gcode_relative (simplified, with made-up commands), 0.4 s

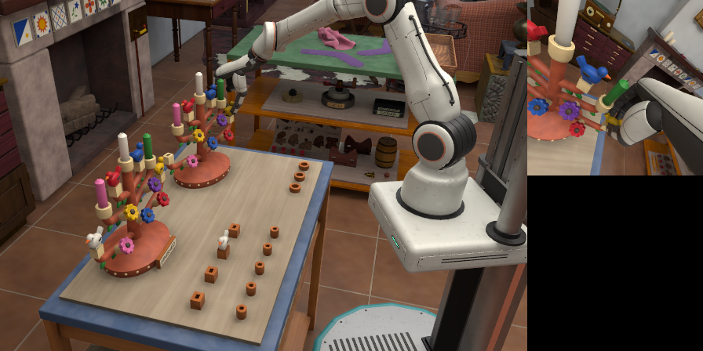R 526 -543 178, 4 -1 -100, 80 -60 4, 13, tips 21 50 176, 33 84 178, 8 84 177, -14 61 79, -31 60 72. Base. Camera 668 1028 879, -14 -84 -52, -99 15 3

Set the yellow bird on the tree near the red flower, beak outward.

G91 G1 X0.5 Y0.6 Z-3.6 A0.0 B0.0 C0.0 S0.0
